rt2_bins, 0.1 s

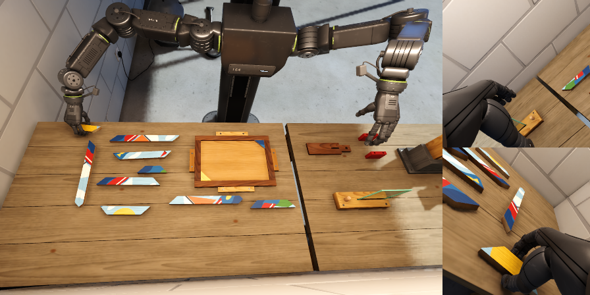R 344 -681 16, 0 0 -100, 100 -10 0, 33, tips 13 17 104, 20 61 105, 5 63 105, -9 34 56, -18 33 50. L 501 277 313, 0 0 -100, -100 0 0, 81, tips 13 10 103, 18 -89 104, 3 -90 105, -11 -90 102, -24 -88 86. Base. Camera 863 -179 826, -48 6 -87, 0 100 7

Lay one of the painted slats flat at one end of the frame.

0 128 128 128 128 128 128 174 128 130 128 128 126 128 128 127 128 128 128 128 128 128 128 128 128 128 128 128 128 0 128 128 128 128 128 128 128 128 128 128 128 128 128 128 128 128 128 128
